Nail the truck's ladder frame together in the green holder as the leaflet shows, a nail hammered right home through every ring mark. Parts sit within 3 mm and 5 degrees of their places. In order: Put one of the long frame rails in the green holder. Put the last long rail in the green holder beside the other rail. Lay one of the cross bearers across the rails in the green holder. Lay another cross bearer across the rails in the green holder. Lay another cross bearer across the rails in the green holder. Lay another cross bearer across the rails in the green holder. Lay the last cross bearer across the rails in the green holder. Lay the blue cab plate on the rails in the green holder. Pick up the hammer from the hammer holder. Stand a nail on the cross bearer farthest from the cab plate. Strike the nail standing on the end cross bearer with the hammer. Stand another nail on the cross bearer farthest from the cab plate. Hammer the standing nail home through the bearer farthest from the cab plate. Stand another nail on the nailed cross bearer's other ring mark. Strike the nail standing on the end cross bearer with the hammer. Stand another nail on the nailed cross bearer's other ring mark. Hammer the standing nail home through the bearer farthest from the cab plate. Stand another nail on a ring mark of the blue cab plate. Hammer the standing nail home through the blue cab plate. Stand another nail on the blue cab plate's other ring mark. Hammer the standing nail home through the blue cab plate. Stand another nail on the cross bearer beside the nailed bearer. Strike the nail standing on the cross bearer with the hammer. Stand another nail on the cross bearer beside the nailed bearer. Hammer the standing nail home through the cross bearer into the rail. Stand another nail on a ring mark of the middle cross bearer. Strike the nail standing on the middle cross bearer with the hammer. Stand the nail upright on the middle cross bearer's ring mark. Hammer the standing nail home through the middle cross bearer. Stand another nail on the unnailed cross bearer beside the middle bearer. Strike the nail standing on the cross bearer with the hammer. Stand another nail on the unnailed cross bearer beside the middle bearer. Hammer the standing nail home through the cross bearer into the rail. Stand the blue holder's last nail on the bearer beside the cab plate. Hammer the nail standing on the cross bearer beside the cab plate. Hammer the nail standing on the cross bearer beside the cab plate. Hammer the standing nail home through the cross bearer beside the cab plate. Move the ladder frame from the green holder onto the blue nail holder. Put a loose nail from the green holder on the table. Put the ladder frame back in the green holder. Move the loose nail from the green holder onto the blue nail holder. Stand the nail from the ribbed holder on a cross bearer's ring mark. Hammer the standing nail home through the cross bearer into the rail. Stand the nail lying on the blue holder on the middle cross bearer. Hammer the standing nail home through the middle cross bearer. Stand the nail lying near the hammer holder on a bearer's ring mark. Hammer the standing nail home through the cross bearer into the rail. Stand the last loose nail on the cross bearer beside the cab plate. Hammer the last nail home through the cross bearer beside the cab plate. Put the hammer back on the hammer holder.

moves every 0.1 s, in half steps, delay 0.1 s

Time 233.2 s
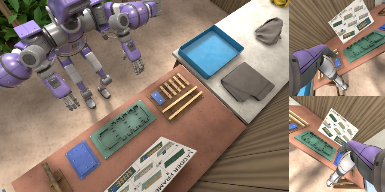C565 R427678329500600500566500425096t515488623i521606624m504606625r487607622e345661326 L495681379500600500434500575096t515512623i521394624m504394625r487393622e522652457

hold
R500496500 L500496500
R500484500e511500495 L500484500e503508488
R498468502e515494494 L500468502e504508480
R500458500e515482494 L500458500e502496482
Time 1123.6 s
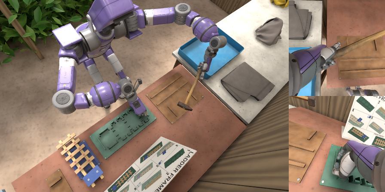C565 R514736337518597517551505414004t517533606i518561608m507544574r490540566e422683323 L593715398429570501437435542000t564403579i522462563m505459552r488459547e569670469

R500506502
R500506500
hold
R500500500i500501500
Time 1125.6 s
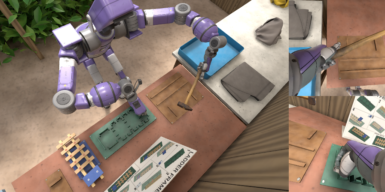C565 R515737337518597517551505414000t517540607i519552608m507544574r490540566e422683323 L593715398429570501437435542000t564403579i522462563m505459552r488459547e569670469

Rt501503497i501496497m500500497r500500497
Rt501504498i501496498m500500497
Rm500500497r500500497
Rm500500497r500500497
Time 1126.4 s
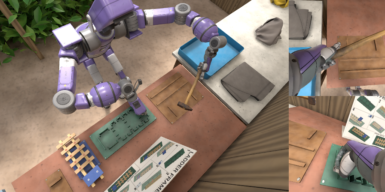C565 R515737337518597517551505414000t517539606i520551608m507544567r490541559e422683323 L593715398429570501437435542000t564403579i522462563m505459552r488459547e569670469

R500498500m500501498
R500496500r500501499
R498492498
R496490498
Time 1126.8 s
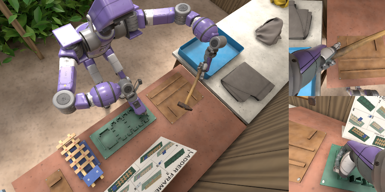C565 R515736337518597517551505414000t517539606i520551608m507545565r490542557e422683323 L593715398429570501437435542000t564403579i522462563m505459552r488459547e569670469

R496488496
R493488489
R491490487
R495494493
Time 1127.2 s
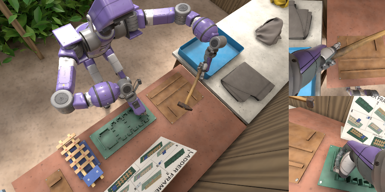C565 R513734335518597517551505414000t517539606i520551608m507545565r490542557e420682323 L593715398429570501437435542000t564403579i522462563m505459552r488459547e569670469

hold
hold
R500498500
hold
R493494491498498502500
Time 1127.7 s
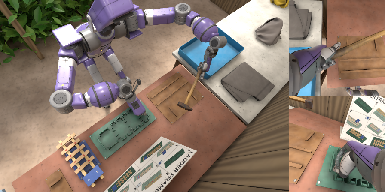C565 R513733335518597517551505414000t517539606i520551608m507545565r490542557e420682323 L593715398429570501437435542000t564403579i522462563m505459552r488459547e569670469

R484488478496496504500
R475488467493492507500
R470494463487488513500
R468498462484486514500
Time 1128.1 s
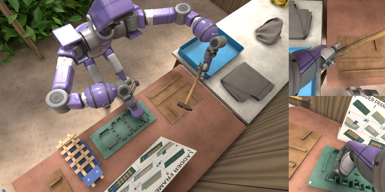C565 R508731329512599511555503417000t517539606i520551608m507545565r490542557e415680323 L593715398429570501437435542000t564403579i522462563m505459552r488459547e569670469

R468500462484484516500e480480502
R471502467484486514500
R479500474487490511500
R488500485493494507500
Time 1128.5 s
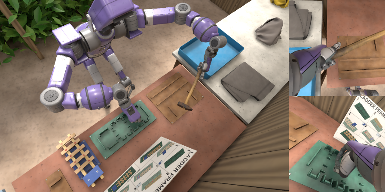C565 R502731321501600501563500423000t517539606i520551608m507545565r490542557e411677323 L593715398429570501437435542000t564403579i522462563m505459552r488459547e569670469

hold
R498500500
hold
hold
R489488491
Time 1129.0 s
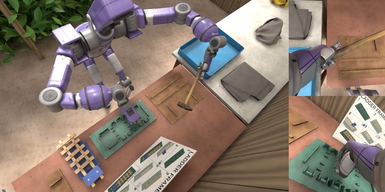C565 R501731320500600500564500423000t517539606i520551608m507545565r490542557e411677323 L593715398429570501437435542000t564403579i522462563m505459552r488459547e569670469

R474468479
R451462467
R430468456498502502500
R417480451498504504500
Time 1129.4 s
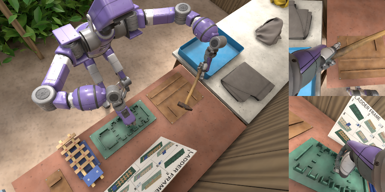C565 R491725313500600499564500423000t517539606i520551608m507545565r490542557e400675325 L593715398429570501437435542000t564403579i522462563m505459552r488459547e569670469

R413492450497504506500e421496522
R409498450497506506500
R407500450497506506500
R407500450497506506500
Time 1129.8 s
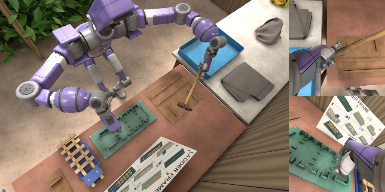C565 R472724302496600497561500420000t517539606i520551608m507545565r490542557e383676330 L593715398429570501437435542000t564403579i522462563m505459552r488459547e569670469

R409500452497506506500
R409500450495506506500
R409500450495506506500
R407500450497506506500
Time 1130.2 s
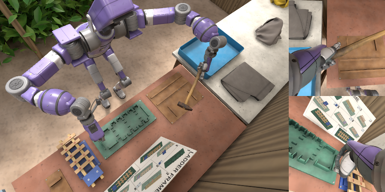C565 R452724291492600495557500418000t517539606i520551608m507545565r490542557e370678338 L593715398429570501437435542000t564403579i522462563m505459552r488459547e569670469

R411500452497506506500
R411500452495506506500
R409500450496506504500
R409500450498506504500
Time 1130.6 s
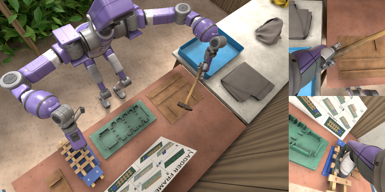C565 R432724280488599493554500416000t517539606i520551608m507545565r490542557e361680344 L593715398429570501437435542000t564403579i522462563m505459552r488459547e569670469

R407500450497506506500
R409500450495506506500
R409500450495506506500
R413502452497506506500
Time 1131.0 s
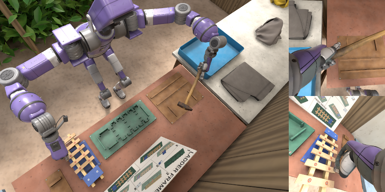C565 R413724269484598491550500413000t517539606i520551608m507545565r490542557e357680349 L593715398429570501437435542000t564403579i522462563m505459552r488459547e569670469

R416506455498504504500
R433518465498504504500
R451534472
R470546479498502502500
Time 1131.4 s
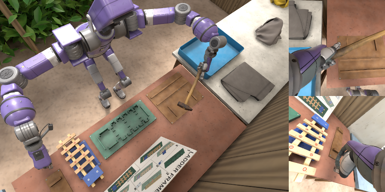C565 R398728260482598491547501412000t517539606i520551608m507545565r490542557e356681350 L593715398429570501437435542000t564403579i522462563m505459552r488459547e569670469

R481554486
R487550489
R489546491
R492530495
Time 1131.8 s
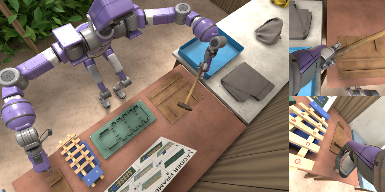C565 R394738258481598490547500412000t517539606i520551608m507545565r490542557e357682349 L593715398429570501437435542000t564403579i522462563m505459552r488459547e569670469

hold
hold
hold
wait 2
R500504500
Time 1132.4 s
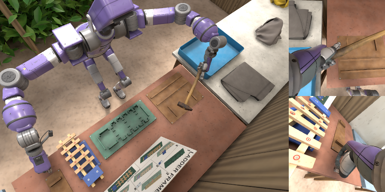C565 R394740257481598490547500412000t517539606i520551608m507545565r490542557e357682349 L593715398429570501437435542000t564403579i522462563m505459552r488459547e569670469

R500508498
R502510498
R502510498
R500508500
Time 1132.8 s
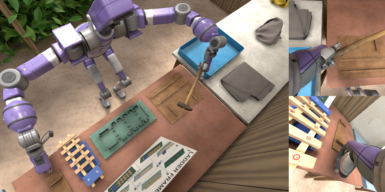C565 R394742257481598490547500412000t517539606i520551608m507545565r490542557e358682348 L593715398429570501437435542000t564403579i522462563m505459552r488459547e569670469

R500506500
R500504500
R500504500
R500504500
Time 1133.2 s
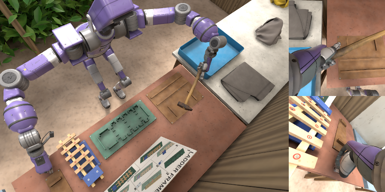C565 R394743257481598490547500412000t518540606i520551608m507545565r490542557e358682348 L593715398429570501437435542000t564403579i522462563m505459552r488459547e569670469

R500500500
hold
hold
hold
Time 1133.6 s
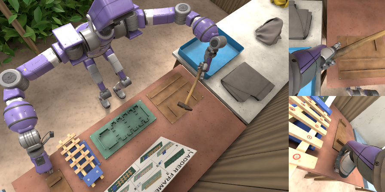C565 R394743257481598490547500412000t518540606i520551608m507545565r490542557e358682348 L593715398429570501437435542000t564403579i522462563m505459552r488459547e569670469

hold
hold
Rt500502499i500500499m500499502r500499502
Rt500501500i499501500m500499505r500499505
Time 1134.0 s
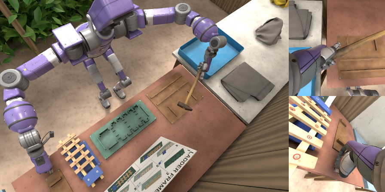C565 R394743257481598490547500412000t517540606i520551608m507545565r490542558e358682348 L593715398429570501437435542000t564403579i522462563m505459552r488459547e569670469

Rt500496500i499505500m500499507r500498506
Rt500491500i499509500m500500506r500499506
Rt500493500i499508500m499500504
hold
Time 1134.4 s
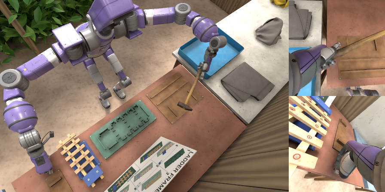C565 R394743257481598490547500412003t517533606i518559608m507544573r490540565e358682348 L593715398429570501437435542000t564403579i522462563m505459552r488459547e569670469

R500496500m500500501r500500501
R500486498m500500501
R498474496502498496500
R498466486505494490500
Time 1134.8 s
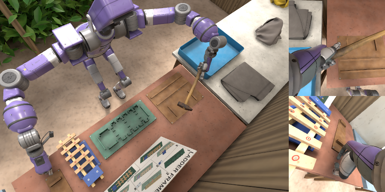C565 R394740257482598491547500412005t517532606i518561608m506543574r490540566e358682348 L593715398429570501437435542000t564403579i522462563m505459552r488459547e569670469

R497462475510490485500
R497462470510488483500
R497462470510488481500
R497468475510490485500
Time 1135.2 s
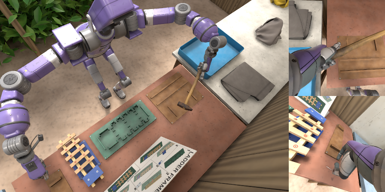C565 R394732251495600497555500416005t517532606i518561608m506543574r490540566e363682343 L593715398429570501437435542000t564403579i522462563m505459552r488459547e569670469

R498478484505492489500
R499488492
R498496498
hold
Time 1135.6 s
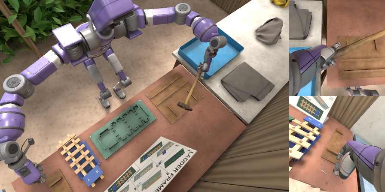C565 R394729249500600500558499418005t517532606i518561608m506543574r490540566e367681340 L593715398429570501437435542000t564403579i522462563m505459552r488459547e569670469

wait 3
Rt500499502i500502503m500500501
Rt501493509i498512512m499501513
Rt501476517i499527517m499512534
Rt499463516i502537513m498542547
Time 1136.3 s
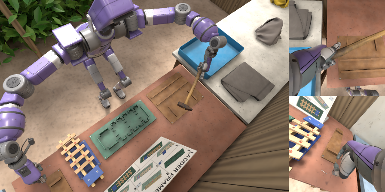C565 R394729249500600500557500418020t518524616i516574621m505544589r490540566e366681340 L593715398429570501437435542000t564403579i522462563m505459552r488459547e569670469

Rt500465508i506530504m500555536
Rt498479500i505516499m501546516
Rt498491498i504506499m502527502
Rm501512500
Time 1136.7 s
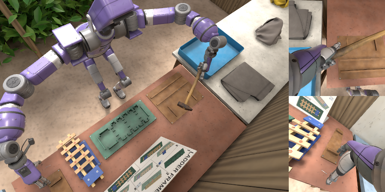C565 R394729249500600500557500418096t516490624i522605624m506601625r490540566e366681340 L593715398429570501437435542000t564403579i522462563m505459552r488459547e569670469

hold
Rt499500500i501499500m500499500
R509486507500494500500t500506501i501494500m500492499
R520468516502484500500t500511501i500489500m500489500
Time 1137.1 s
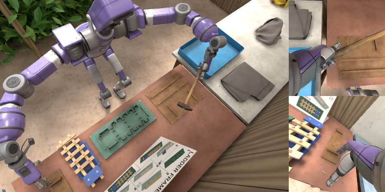C565 R395728249500600500559500419096t515490624i524601626m506603625r490540566e366681340 L593715398429570501437435542000t564403579i522462563m505459552r488459547e569670469

R541456527502480500500t500511501m500488500
R565452533500478500500t500512500i500490499m500487500
R580468537500484500500t500512500i500488500m500488500
R591486534t500512500i500487500m500488500
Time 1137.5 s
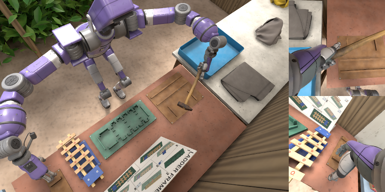C565 R408719256500600500570500428066t515505624i523587625m506587625r490540566e365680341 L593715398429570501437435542000t564403579i522462563m505459552r488459547e569670469

R595500533t500512500i500487500m500488500
R599504533t500511500i500488500m500488500
R587504530t500510500i500490500m500488500e511496489
R572506524t500509500i500495500m500495500e515494488
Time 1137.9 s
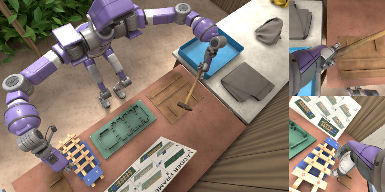C565 R428720263500600500570500428038t515519625i523571625m506572625r490540566e367680339 L593715398429570501437435542000t564403579i522462563m505459552r488459547e569670469

R550514518t500499500i501500500m501500500
R527526511t500503499i500497499m500497499r500500499
R510520503t500502500i500498500m500498500r500500501
R502510500t500503500i500499500m500499500
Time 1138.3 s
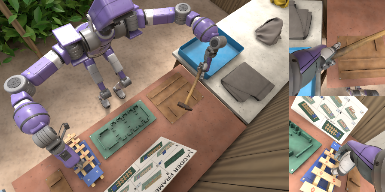C565 R435723266500600500570500428030t515523624i524568625m506568625r490540565e369680338 L593715398429570501437435542000t564403579i522462563m505459552r488459547e569670469

Rt500506499i500498500m500498500r500500499
Rt500502500i500500501m500499500r500501500
Rt500503500i500499500r500500499
Rt500499500i500501500m500501500r500500501
hold
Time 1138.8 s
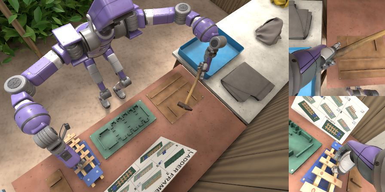C565 R435724266500600500570500429026t515526624i524568625m506568625r490540566e369680338 L593715398429570501437435542000t564403579i522462563m505459552r488459547e569670469

R500502500
R498508500
R498512502
R498510502
R500510500
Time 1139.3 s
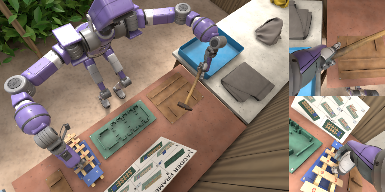C565 R435726266500600500570500428027t515525624i524568625m506568625r490540566e369681338 L593715398429570501437435542000t564403579i522462563m505459552r488459547e569670469

R500512500
R500512500
R498512500
R498512500
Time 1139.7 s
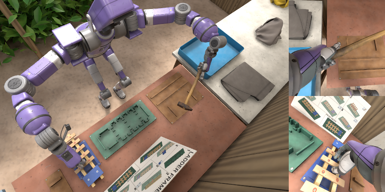C565 R435728266500600500570500429027t515525624i524568625m506568625r490540566e369681338 L593715398429570501437435542000t564403579i522462563m505459552r488459547e569670469

R500510500
R500510500
R500512502
Rm500501501
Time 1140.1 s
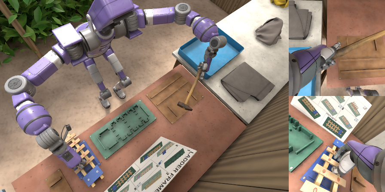C565 R435730266501600500570499428026t515525624i524568625m506566624r490540566e368681339 L593715398429570501437435542000t564403579i522462563m505459552r488459547e569670469

R500500500500500500500t500500501
Rm500503502
hold
Rm500503501
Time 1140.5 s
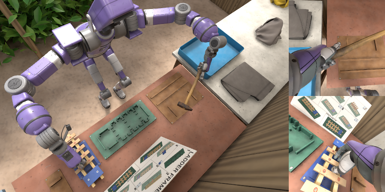C565 R435730266501600500570499428027t515525625i524568625m506567625r490540566e368681339 L593715398429570501437435542000t564403579i522462563m505459552r488459547e569670469

hold
hold
R500502500502500502500t500503499i500499500m500500501
Ri500499500m500499500
Rt500510498i500497500m500496499r500500499
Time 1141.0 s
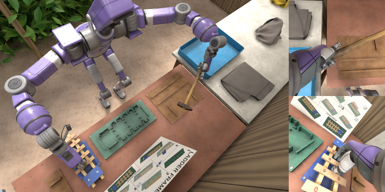C565 R435730266500600500570500428025t515527624i524567625m506567626r490540566e369681338 L593715398429570501437435542000t564403579i522462563m505459552r488459547e569670469

Rt501517495i499493498m500492496r500500497
R500500502t502524492i498488497m500488495
Rt502519493r500500497
Rt501515495i499492498m499491497r500500497
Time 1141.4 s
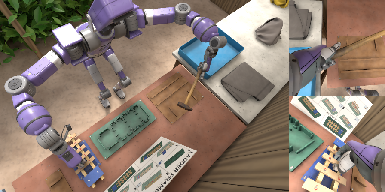C565 R435730266500600500570501428013t516536623i523564625m507563624r490540563e369681338 L593715398429570501437435542000t564403579i522462563m505459552r488459547e569670469

Rt501514495m499492497
Rt501512496i500494498m499493498r500500497
Rt500509497i500495499m500495499r500500497
Rt500507498i500497499m500497499
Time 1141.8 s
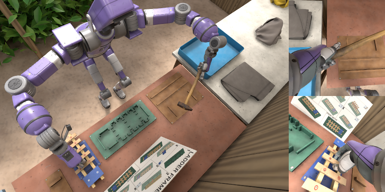C565 R435730266500600500570501428013t516535623i523564625m506563625r490540559e369681338 L593715398429570501437435542000t564403579i522462563m505459552r488459547e569670469

R500500500t500505499i500498499r500501497
R500502500t500502499i500498499m500498499
R500504500i500499500
R500506500t500502499r500502499
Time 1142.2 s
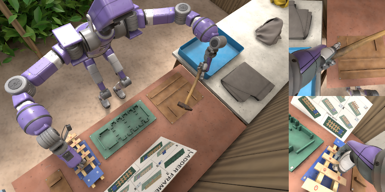C565 R435730266500600500570500428015t515534623i524564625m506564624r490541557e369682338 L593715398429570501437435542000t564403579i522462563m505459552r488459547e569670469

Rt500506499i499497500m500497499
Rt500509498i499496499m500496499
Rt501513496i499494498m500494498
Rt502520492i499490496m500490496
Rt502521492i499490497
Rm499490496
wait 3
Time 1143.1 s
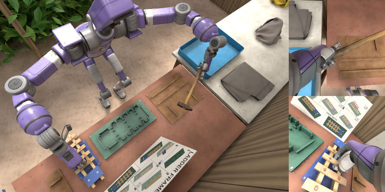C565 R435730266500600500570500428012t515535623i523563625m506563624r490543556e369682338 L593715398429570501437435542000t564403579i522462563m505459552r488459547e569670469

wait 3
R498498500
R498490500
R500482500
R500476500
R500470500
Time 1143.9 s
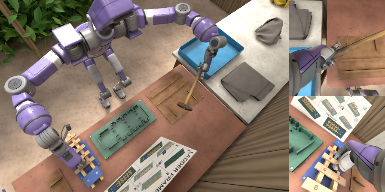C565 R435727266500600500570501428012t515535623i524563625m506563624r490543556e369681338 L593715398429570501437435542000t564403579i522462563m505459552r488459547e569670469

R500464500
R502464500
R500468500
R500480500
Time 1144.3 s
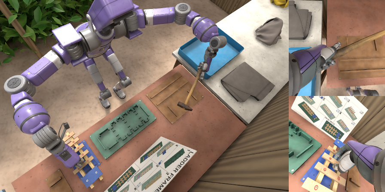C565 R435720266500600500570501428012t515535623i524563625m506563624r490543556e369680338 L593715398429570501437435542000t564403579i522462563m505459552r488459547e569670469

hold
hold
hold
hold
hold
